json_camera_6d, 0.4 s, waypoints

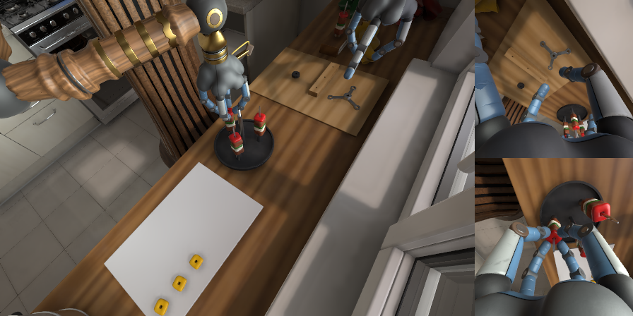R -31 -152 672, 11 50 86, -3 86 -50, 26, tips 0 -23 178, 23 0 178, 0 23 178, -23 0 178. L 391 -323 653, 11 51 85, 79 47 -38, 36, tips 0 28 179, 146 0 157, 0 -28 179, -146 0 157. Camera 637, -11 -50 -86
{"right": {"position": [-0.031, -0.152, 0.672], "rotation": [0.994, -0.032, -0.107, -0.027, 0.863, -0.504], "gripper": 0.026, "thumb": [0.000, -0.023, 0.178], "index": [0.023, 0.000, 0.178], "middle": [0.000, 0.023, 0.178], "ring": [-0.023, 0.000, 0.178]}, "left": {"position": [0.391, -0.323, 0.653], "rotation": [0.599, -0.720, 0.350, 0.793, 0.473, -0.385], "gripper": 0.036, "thumb": [0.000, 0.028, 0.179], "index": [0.146, 0.000, 0.157], "middle": [0.000, -0.028, 0.179], "ring": [-0.146, 0.000, 0.157]}}

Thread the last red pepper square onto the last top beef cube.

{"right": {"position": [-0.031, -0.150, 0.675], "rotation": [0.993, -0.033, -0.110, -0.027, 0.863, -0.504], "gripper": 0.012, "thumb": [0.000, -0.017, 0.175], "index": [0.014, 0.000, 0.174], "middle": [0.000, 0.013, 0.173], "ring": [-0.014, 0.000, 0.174]}, "left": {"position": [0.391, -0.323, 0.653], "rotation": [0.599, -0.720, 0.350, 0.793, 0.473, -0.385], "gripper": 0.036, "thumb": [0.000, 0.028, 0.179], "index": [0.146, 0.000, 0.157], "middle": [0.000, -0.028, 0.179], "ring": [-0.146, 0.000, 0.157]}}
